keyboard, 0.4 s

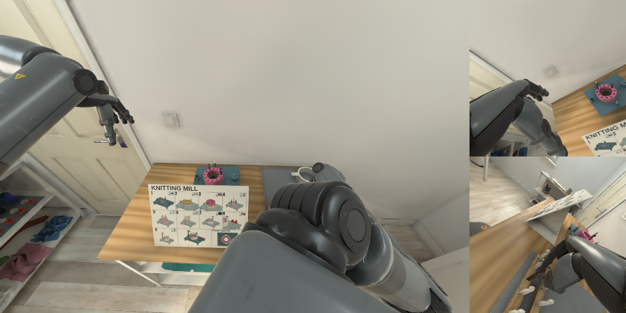R 278 668 388, 0 100 0, -100 0 3, 5, tips 24 31 124, 25 62 125, 6 44 75, -13 41 67. L -347 257 406, -1 100 0, 15 0 -99, 96, tips 17 13 122, 29 -106 123, 6 -107 125, -18 -107 121. Base. Head -58 42. Camera 1587, 0 67 74, 100 0 0

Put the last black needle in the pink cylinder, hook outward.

R> a3 f10 e1
